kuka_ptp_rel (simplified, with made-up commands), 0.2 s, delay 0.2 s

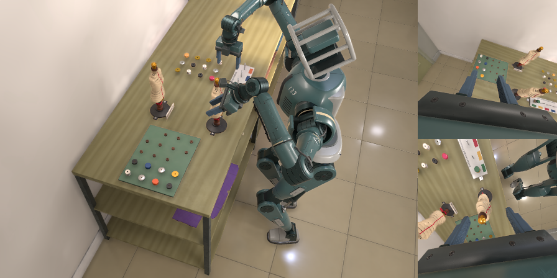R joints 141 36 -115 105 -50 89 171, 390 -147 394, 0 0 -100, -93 37 0, 80. L joints 144 65 -95 114 -82 84 43, 434 257 530, 72 -13 -68, -17 -98 0, 44. Torso joints 384. Base. Camera 364 1243 1585, 5 -62 -78, -100 -8 0

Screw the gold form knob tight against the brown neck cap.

R: PTP_REL {A1 1.74, A2 5.51, A3 1.13, A4 5.07, A5 -0.97, A6 2.28, A7 -1.12}
L: PTP_REL {A1 0.05, A2 -0.11, A3 0.03, A4 -0.08, A5 0.05, A6 0.06, A7 0.02}
